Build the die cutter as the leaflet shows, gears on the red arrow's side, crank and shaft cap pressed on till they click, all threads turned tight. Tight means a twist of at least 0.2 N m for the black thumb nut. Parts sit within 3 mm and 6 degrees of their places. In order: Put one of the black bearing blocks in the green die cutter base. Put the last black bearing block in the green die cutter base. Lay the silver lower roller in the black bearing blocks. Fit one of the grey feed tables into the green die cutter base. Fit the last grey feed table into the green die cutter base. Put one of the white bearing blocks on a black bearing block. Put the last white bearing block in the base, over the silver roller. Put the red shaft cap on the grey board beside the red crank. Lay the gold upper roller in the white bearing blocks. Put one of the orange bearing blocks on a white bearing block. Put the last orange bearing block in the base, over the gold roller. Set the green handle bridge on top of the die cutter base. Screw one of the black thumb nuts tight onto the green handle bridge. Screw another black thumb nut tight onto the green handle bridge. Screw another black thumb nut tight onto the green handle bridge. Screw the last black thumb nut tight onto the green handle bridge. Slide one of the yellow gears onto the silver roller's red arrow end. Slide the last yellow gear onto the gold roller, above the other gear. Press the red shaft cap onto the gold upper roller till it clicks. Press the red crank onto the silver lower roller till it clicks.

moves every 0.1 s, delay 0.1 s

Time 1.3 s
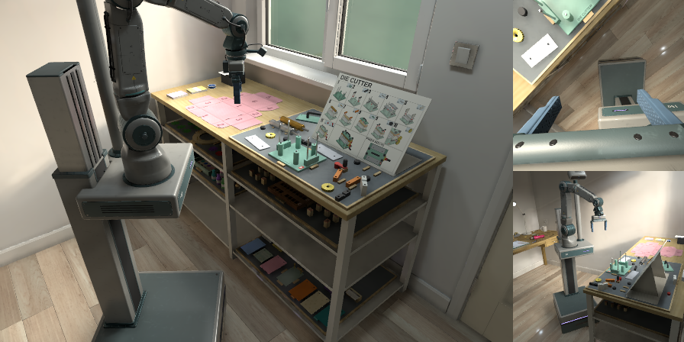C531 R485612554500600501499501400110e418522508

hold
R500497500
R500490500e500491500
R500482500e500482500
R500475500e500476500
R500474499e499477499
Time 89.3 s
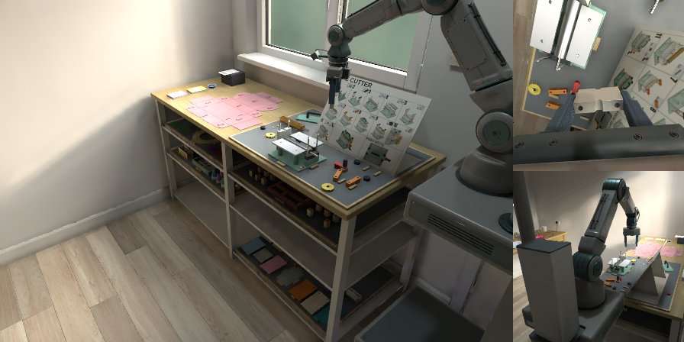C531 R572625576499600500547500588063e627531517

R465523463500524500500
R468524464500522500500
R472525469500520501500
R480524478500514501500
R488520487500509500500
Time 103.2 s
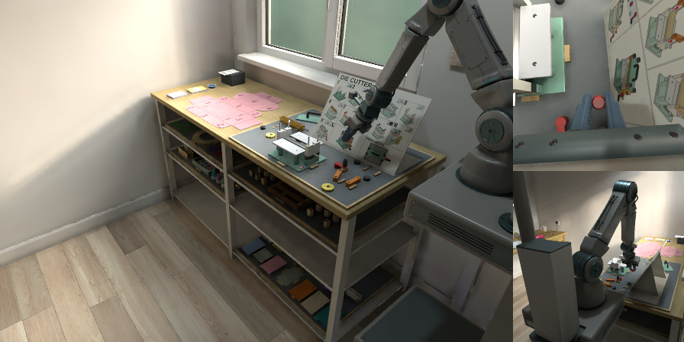C531 R587665574470587540580500560018e636534526

R486537494e486532523
R495528497e495525519
R500515500
hold
hold
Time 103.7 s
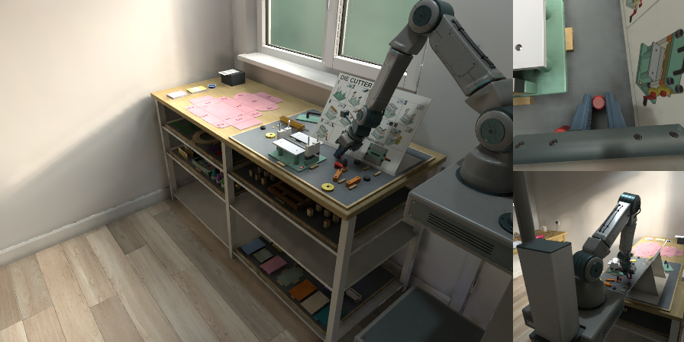C531 R582680573470586540580500560018e629548536

hold
hold
R500503500
R500505500
R501505500
R500502500500500500510
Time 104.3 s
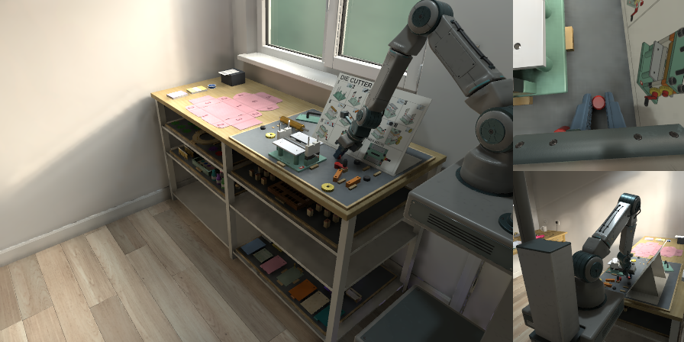C531 R582681573470587540580500560018e629549537

R500500500
hold
hold
hold
hold
R500488500
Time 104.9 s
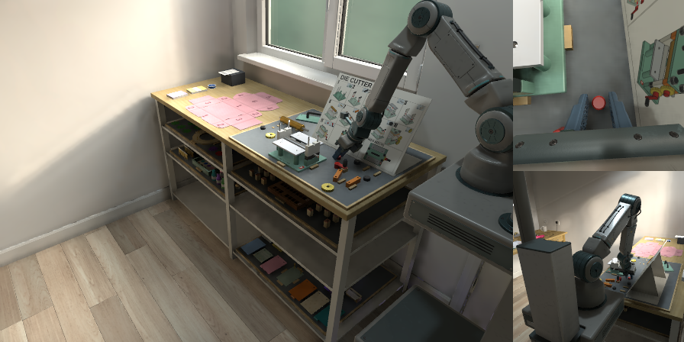C531 R582681573470587540580500560028e629549537

R501475499
R505461495498500498500
R509454490495500495500
R512449487493500493500
R514448484491500492500
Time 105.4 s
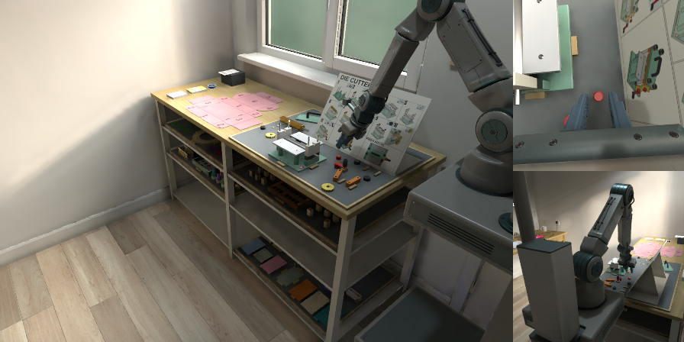C531 R584665570473589536580500560028e629537526

R515447483490500492500
R514446483490500492500
R515446482490500492500
R516446483491500491500
R516446483491501491500
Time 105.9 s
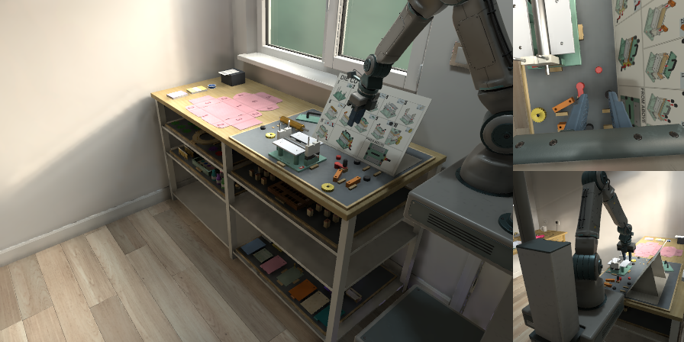C531 R591638561483597520579501561028e624520495

R515447483490501491500
R515448483490500492500
R514452485491500492500
R511461488493500494500
R508472491495500495500
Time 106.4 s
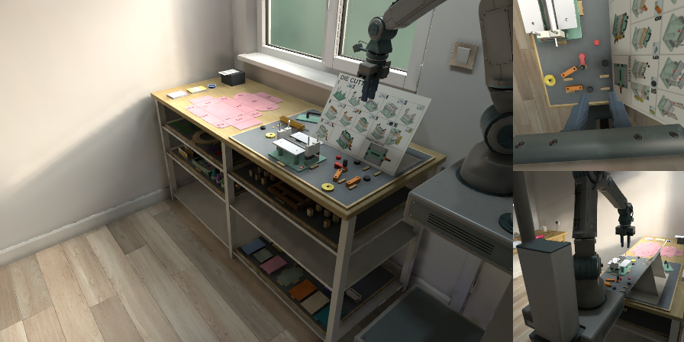C531 R598612552495600504580501560028e635513482

R504485496497500497500
hold
R500500500
hold
hold
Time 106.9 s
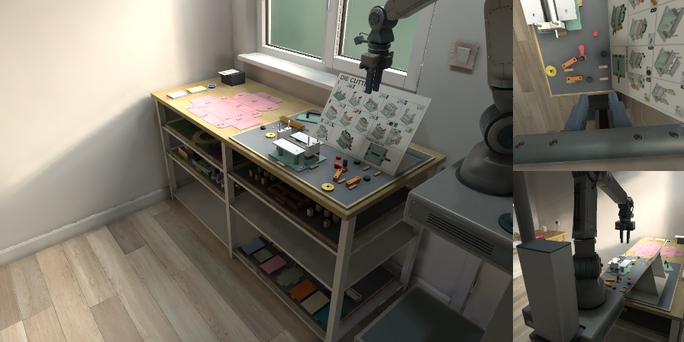C531 R599607550498600500580501560028e638512480

B498500500
B491500500
B481500500
B470500500
B460500500
B451500500
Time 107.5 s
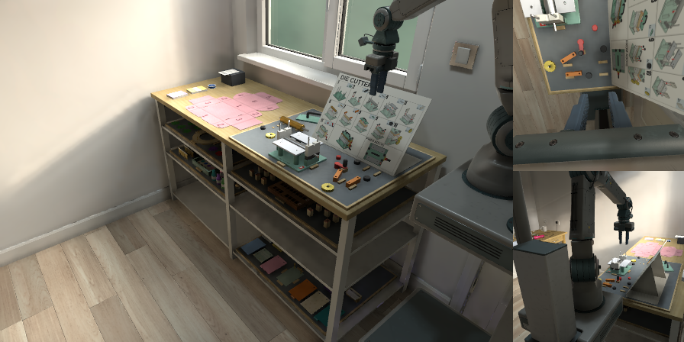C531 R603607545499600500580501560028e642512475

B443500500
B437500500
B432500500
B429500499
B427500499
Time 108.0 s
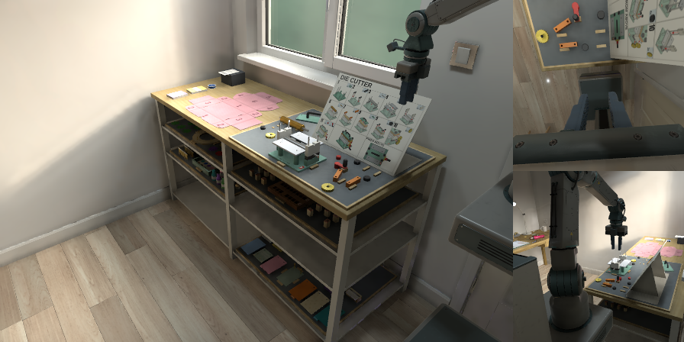C531 R621607522499600500580501560028e660512452

B426500499
B428500500
B431500500
B436500500
B442500500
